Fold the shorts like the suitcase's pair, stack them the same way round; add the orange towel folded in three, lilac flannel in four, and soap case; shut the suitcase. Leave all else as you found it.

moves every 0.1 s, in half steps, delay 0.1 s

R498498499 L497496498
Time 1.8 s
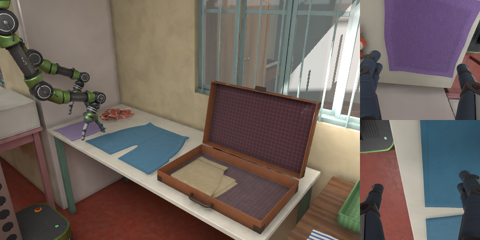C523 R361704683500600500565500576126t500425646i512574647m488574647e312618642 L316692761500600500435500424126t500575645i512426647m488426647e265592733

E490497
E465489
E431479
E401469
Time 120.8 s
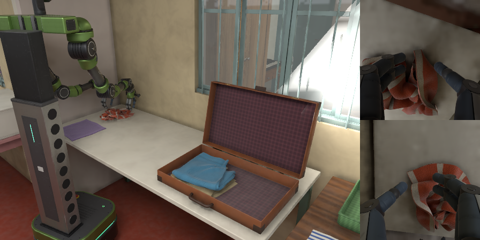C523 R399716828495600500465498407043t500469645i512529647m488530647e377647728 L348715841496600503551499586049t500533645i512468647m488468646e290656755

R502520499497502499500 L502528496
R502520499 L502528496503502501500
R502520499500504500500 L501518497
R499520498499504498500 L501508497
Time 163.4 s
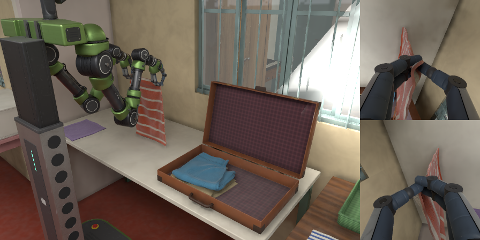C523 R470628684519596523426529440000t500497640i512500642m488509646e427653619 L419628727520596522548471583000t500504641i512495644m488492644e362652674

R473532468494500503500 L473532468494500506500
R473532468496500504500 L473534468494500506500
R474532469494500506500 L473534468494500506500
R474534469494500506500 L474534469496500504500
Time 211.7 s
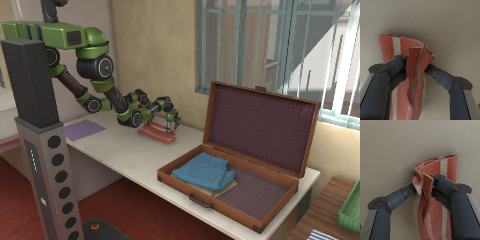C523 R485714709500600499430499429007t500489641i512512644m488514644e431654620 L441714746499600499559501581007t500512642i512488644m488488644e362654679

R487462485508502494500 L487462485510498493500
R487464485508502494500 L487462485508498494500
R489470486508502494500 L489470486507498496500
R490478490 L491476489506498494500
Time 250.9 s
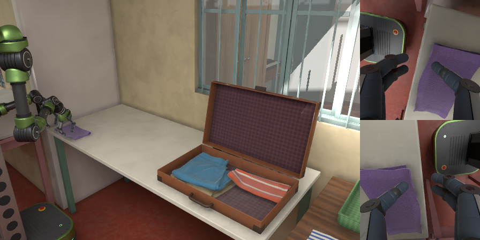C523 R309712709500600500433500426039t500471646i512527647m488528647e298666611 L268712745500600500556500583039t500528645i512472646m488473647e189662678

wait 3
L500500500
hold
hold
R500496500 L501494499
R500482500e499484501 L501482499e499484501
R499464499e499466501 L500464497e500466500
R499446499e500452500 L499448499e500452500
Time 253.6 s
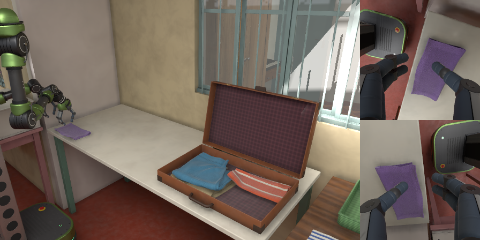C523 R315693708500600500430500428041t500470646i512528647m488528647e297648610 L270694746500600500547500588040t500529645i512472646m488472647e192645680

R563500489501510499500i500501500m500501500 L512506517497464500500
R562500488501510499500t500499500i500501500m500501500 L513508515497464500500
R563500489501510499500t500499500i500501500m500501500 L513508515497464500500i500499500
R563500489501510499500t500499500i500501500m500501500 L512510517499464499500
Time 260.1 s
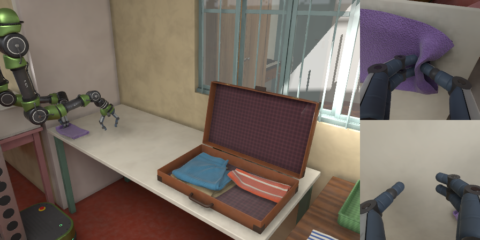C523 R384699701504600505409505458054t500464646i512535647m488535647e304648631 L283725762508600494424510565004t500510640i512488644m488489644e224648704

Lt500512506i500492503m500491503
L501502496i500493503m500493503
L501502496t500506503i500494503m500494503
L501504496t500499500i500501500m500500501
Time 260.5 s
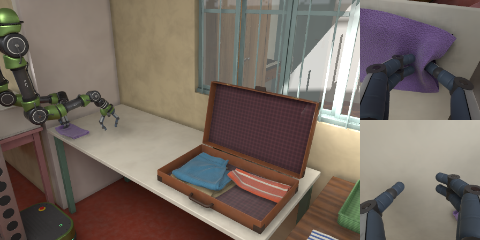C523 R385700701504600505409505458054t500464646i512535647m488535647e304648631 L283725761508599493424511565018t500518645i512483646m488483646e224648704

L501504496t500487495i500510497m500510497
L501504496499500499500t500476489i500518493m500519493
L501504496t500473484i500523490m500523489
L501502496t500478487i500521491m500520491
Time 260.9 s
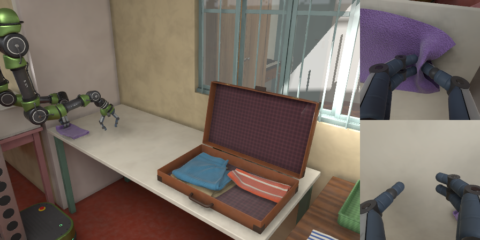C523 R385700701504600505409505458054t500464646i512535647m488535647e304648631 L284725761509599493424511565001t500508641i512489644m488490644e224648704

L501502496
L501502496i500520491m500519491
hold
L501504496499500499500m500519491
L503502494
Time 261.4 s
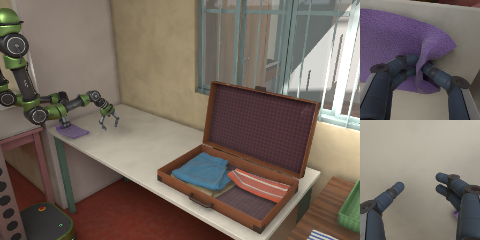C523 R384699701504600505409505458054t500464646i512535647m488535647e304648631 L284725760509599493424511565000t500507641i512490644m488490644e224648704

hold
L501504496
L500504497
hold
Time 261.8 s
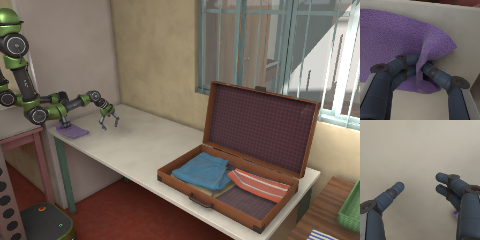C523 R384700701504600505409505458054t500464646i512535647m488535647e304648631 L285725760509599492424512564000t500508641i512490644m488491644e225648704

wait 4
L501492496503500500500
L504486493
L507474490506500500500
L510464487508500500500t500479488i500520490
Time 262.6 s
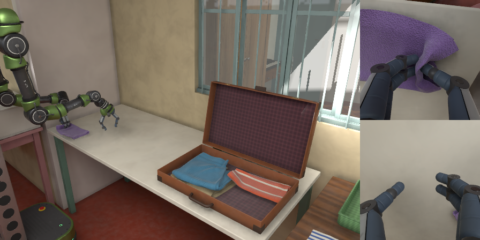C523 R385700701504600505409505458054t500464646i512535647m488535647e304648631 L286723759509599494425511565000t500506640i512490644m488491644e224648703

L514458483508498500500i500520490m500519490
L517458480510498498500
L520460480510500498500
L521462478510500498500
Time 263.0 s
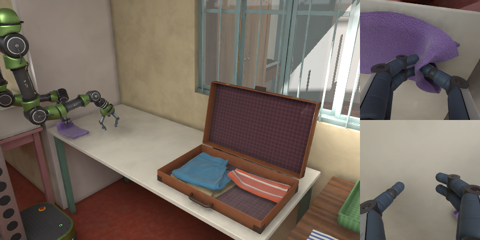C523 R385699701504600505409505458054t500464646i512535647m488535647e304648631 L289716756510600500424507565000t500506641i512490644m488491644e223648702

L522464477510500498500
L525466474510500498500
L526468473510500498500
L528470474510500498500
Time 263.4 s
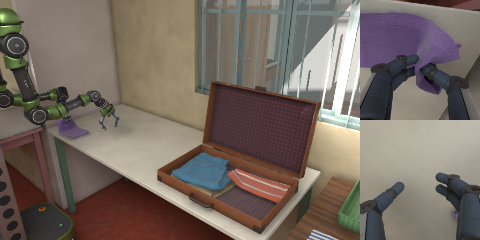C523 R385700701504600505409505458054t500464646i512535647m488535647e304648631 L293710752511599507424504565000t500506641i512490644m488491644e223648701

L529474473508498500500
L529476473508498500500
L531478471507500498500
L531480471507500498500
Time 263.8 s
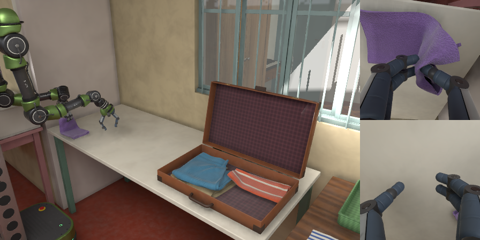C523 R385700701504600505409505458054t500464646i512535647m488535647e304648631 L300705747511599512424500565000t500506641i512490644m488491644e225648700

L527482476507500498500
L520488480
L510494487503500500500
hold
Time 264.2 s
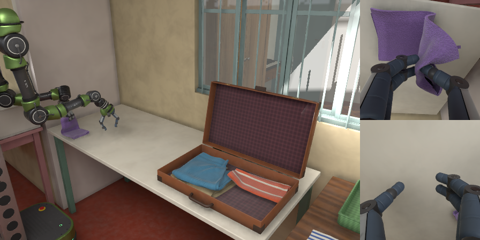C523 R385700701504600505409505458054t500464646i512535647m488535647e304648631 L303703744511598515424498565000t500506641i512490644m488491644e227648700

L500498497
hold
hold
hold
L504500496
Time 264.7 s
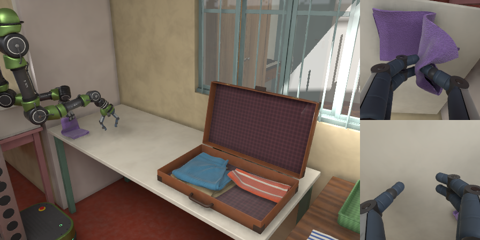C523 R385700701504600505409505458054t500464646i512535647m488535647e304648631 L303703744511598516424498565000t500506641i512490644m488491644e227648700

L510504490503500500500
L518508484504500501500
L524510478506498503500
L527512476
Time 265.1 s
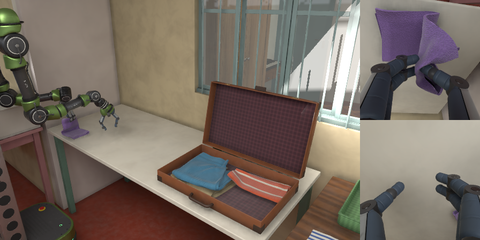C523 R385700701504600505409505458054t500464646i512535647m488535647e304648631 L306704741510598518424496564000t500506641i512490644m488491644e230647700

L527514476504500504500
L527516476504500504500
L525518477
L525520477503498503500
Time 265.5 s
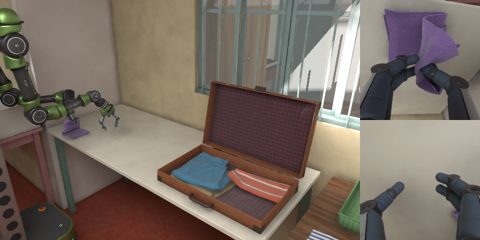C523 R385700701504600505409505458054t500464646i512535647m488535647e304648631 L312707737508598520424493564000t500506641i512490644m488491644e236646700

L524522478501498504500
L524522478500500506500
L522524477499500507500
L522524480497500506500
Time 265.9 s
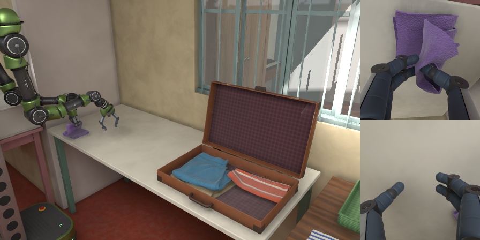C523 R385700701504600505409505458054t500464646i512535647m488535647e304648631 L317712733503598521423489564000t500506641i512490644m488491644e243644700

L521526481496500507500
L518528481496500507500
L517528483499498507500
L514524486499498504500
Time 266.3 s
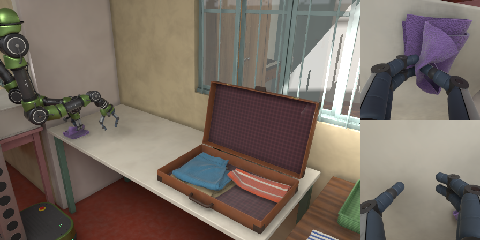C523 R385700701504600505409505458054t500464646i512535647m488535647e304648631 L320717730500598519424487563000t500506641i512490644m488491644e250641700

L508518489499500504500
L504510493
hold
hold
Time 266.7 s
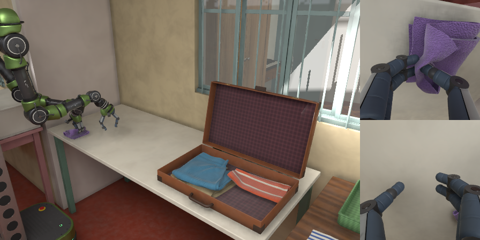C523 R385700701504600505409505458054t500464646i512535647m488535647e304648631 L321719729498598518424486564000t500506641i512490644m488491644e254640700

hold
R499498499 L501498499499500499500i500519491m500518491
R501496496 L506500494497500497500t500481489i500518491
R506496494 L514500488494500494500t500488494i500512495m500511495
R508494491 L518502484494500492500t500502501i500501500m500499500
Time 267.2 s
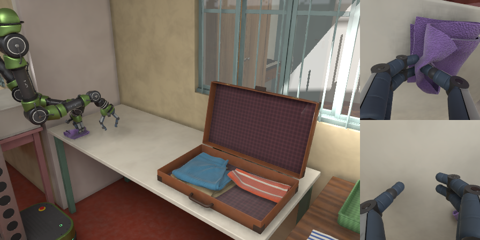C523 R385699700504600505409505458054t500464646i512535647m488535647e304648631 L323719728499599517424488564000t500506641i512490644m488491644e255639700

R510496490 L521500481493500490500t500516504i500488502m500487502
R510494490 L521500481493500490500t500514505i500491502m500490502
R510494490 L521500481491502492500t500521504i500484502m500484502
R508494491 L520500483491504492500t500507502i500494501m500494501
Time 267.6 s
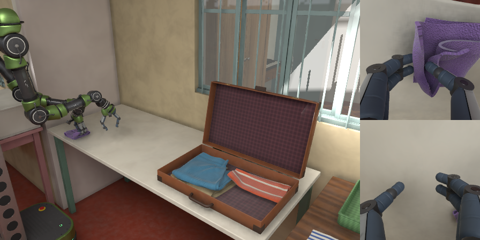C523 R388699698504600505409505458054t500464646i512535647m488535647e305648631 L328720724505599512424496565031t500525646i512477647m488477647e256639700

R507496490 L520500483493504493500t500511500i500490500m500490500
R507496490 L521500481494504492500t500504500i500497500m500497500
R510494490 L521500481494502492500t500512499i500490500m500490500
R510494490 L521500481494502492500t500504499i500496500m500496500
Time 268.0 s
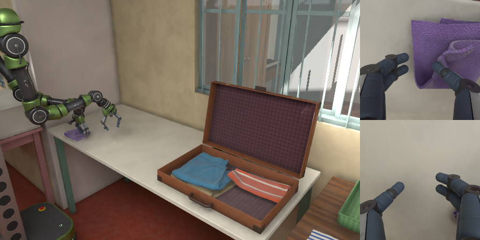C523 R389698697504600505409505458054t500464646i512535647m488535647e305648631 L331720721509599508425502566044t500533646i512471647m488471647e257638699

R510494490 L521500481494504492500t500507500i500491500m500491500
R508494491 L520500480494504492500t500502500i500495500m500495500
R508494491 L518498481494504494500t500504500i500494500m500494500
R510494490 L518496481494504494500
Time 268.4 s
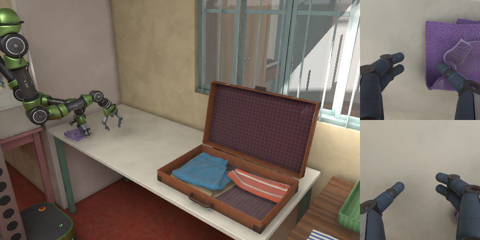C523 R391697695504600505409505458054t500464646i512535647m488535647e306648631 L335720717514599504427507568057t500538646i512464647m488464647e258638699

R510496490 L520492483496504493500
R510496490 L520492483496504493500
R506496491 L518492484496504493500
R504494493 L511494489
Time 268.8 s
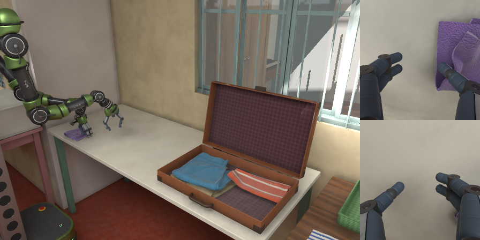C523 R393697694504600505409505458054t500464646i512535647m488535647e306648631 L339719714518598501429512569061t500540645i512462647m488462647e259637698

L504494493
L500496497
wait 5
L496498501
hold
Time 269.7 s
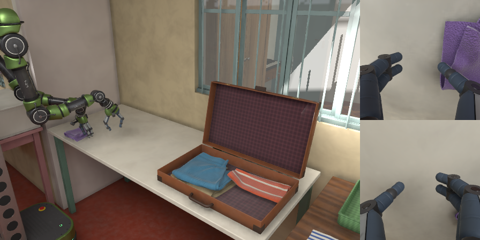C523 R394697693504600505409505458054t500464646i512535647m488535647e306648631 L340719713518598501429513569061t500540645i512462647m488462647e260637698

hold
hold
Ri500501500 L497496506499496496500
R496498499t500499500i500502500m500502500 L499492513497490492500
R491498497500500497500 L500486525496480487500
